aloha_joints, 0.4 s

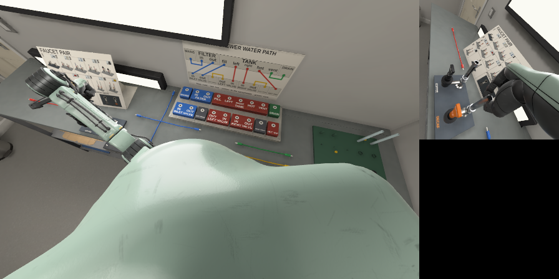R joints -35 43 88 -15 -95 16, 688 373 1092, 3 -2 -100, 98 20 2, 3, tips 13 40 149, 27 69 150, 8 54 84, -14 50 75. Torso joints 684. Base. Camera 86 -20 1641, 38 -14 -91, -34 -94 0
[-0.604, 0.748, 1.529, -0.267, -1.654, 0.283, 0.02, 0.013, 0.040, 0.149, 0.027, 0.069, 0.150, 0.008, 0.054, 0.084, -0.014, 0.050, 0.075, 0.684, 0.000, 0.000, 0.000]

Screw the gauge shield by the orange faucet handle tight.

[-0.604, 0.748, 1.530, -0.268, -1.655, 0.284, 0.03, 0.023, 0.038, 0.149, 0.022, 0.071, 0.150, 0.008, 0.054, 0.084, -0.014, 0.050, 0.075, 0.684, 0.000, 0.000, 0.000]
